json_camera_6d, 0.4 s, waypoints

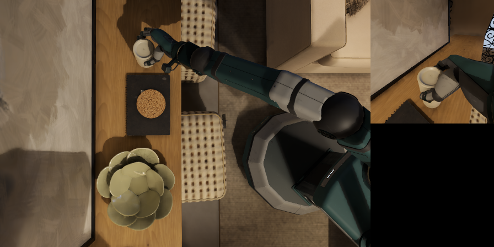R -132 -229 936, -68 22 70, -30 -96 2, 58, tips 15 10 124, 21 82 125, 4 84 125. Camera 1762, 2 -2 -100
{"arm": {"position": [-0.132, -0.229, 0.936], "rotation": [-0.675, 0.194, -0.712, -0.295, -0.955, 0.019], "gripper": 0.058, "thumb": [0.015, 0.010, 0.124], "index": [0.021, 0.082, 0.125], "middle": [0.004, 0.084, 0.125]}}

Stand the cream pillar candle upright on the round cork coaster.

{"arm": {"position": [-0.126, -0.178, 0.894], "rotation": [-0.662, 0.233, -0.712, -0.348, -0.937, 0.016], "gripper": 0.043, "thumb": [0.017, 0.037, 0.120], "index": [0.020, 0.064, 0.123], "middle": [0.004, 0.072, 0.123]}}
